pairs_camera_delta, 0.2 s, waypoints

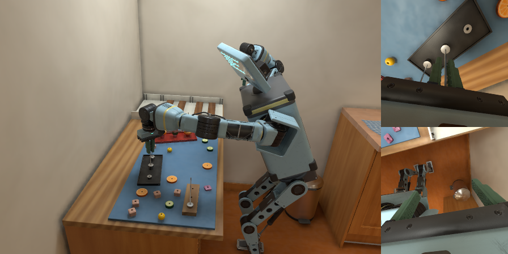R 347 -303 1895, -3 89 45, 9 -44 89, 110. L -200 116 1439, -3 89 46, -80 26 -55, 12. Base. Camera 1761, 2 -89 -45

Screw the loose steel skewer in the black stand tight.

R: position x=+0 y=+0 z=+0 | L: position x=+1 y=+0 z=-1 rotation rx=+0.0 ry=+0.2 rz=+0.1 grip=-12 | base forward=+0 left=+0 turn_left=+0.0
